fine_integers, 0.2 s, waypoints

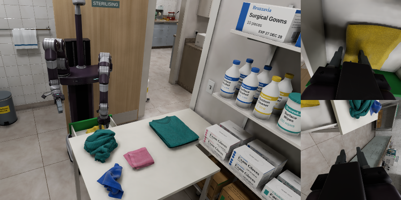R 439 -284 966, 76 0 -65, 65 -1 76, 36. L 452 33 715, -1 0 -100, 0 -100 0, 50. Base. Camera 1806 -444 1815, -73 49 -48, 51 86 10
43945,-28353,96558,17143,17002,7855,3561,45152,3285,71532,31415,67,-122,4994,0,0,0

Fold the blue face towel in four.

43949,-28344,96560,17140,17004,7847,3561,45139,3255,72048,31423,-1,-138,8994,0,2,-1
